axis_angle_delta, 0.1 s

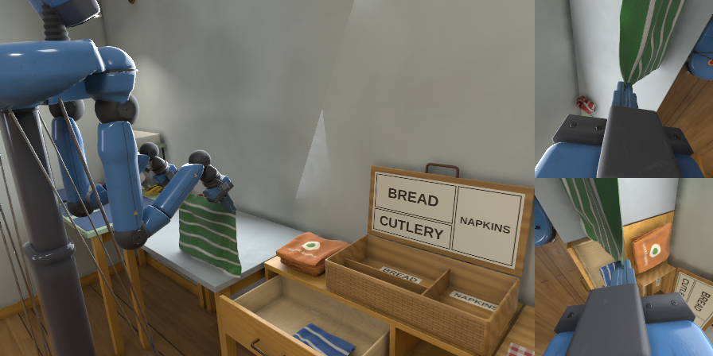R 432 -213 1076, 45 -5 -89, 89 1 45, 2. L 431 154 1073, 45 0 -89, -89 0 -45, 2. Base. Camera -356 -1269 1547, 66 71 -27, 72 -69 -7

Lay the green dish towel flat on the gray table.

right position: 2.0 0.0 -0.5; rotation: 0.27 0.72 -0.63 0.1; gripper: 0.1
left position: 2.1 -0.1 -0.5; rotation: 0.59 -0.23 -0.77 0.1; gripper: 0.0
base: 0.0 0.0 0.0
